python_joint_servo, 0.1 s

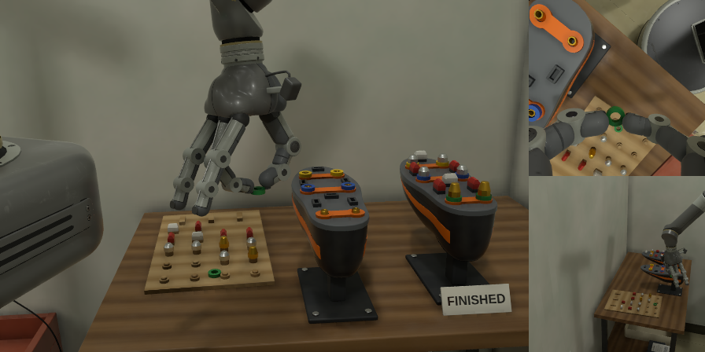R joints 39 33 41 121 -54 53 -138, 486 -64 185, -9 -11 -99, -89 46 2, 14, tips 0 -21 158, 30 110 168, 0 16 160, -30 110 168. Torso joints 791. Base. Camera -159 -379 427, 86 40 -30, 41 -91 -3
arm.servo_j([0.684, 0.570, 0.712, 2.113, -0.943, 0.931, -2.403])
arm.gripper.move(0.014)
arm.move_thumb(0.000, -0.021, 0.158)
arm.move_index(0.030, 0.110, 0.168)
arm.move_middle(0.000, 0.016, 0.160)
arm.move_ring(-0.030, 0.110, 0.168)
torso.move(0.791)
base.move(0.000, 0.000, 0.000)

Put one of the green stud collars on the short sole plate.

arm.servo_j([0.790, 0.581, 0.702, 2.053, -0.945, 0.988, -2.498])
arm.gripper.move(0.000)
arm.move_thumb(0.000, -0.019, 0.157)
arm.move_middle(0.000, 0.013, 0.159)
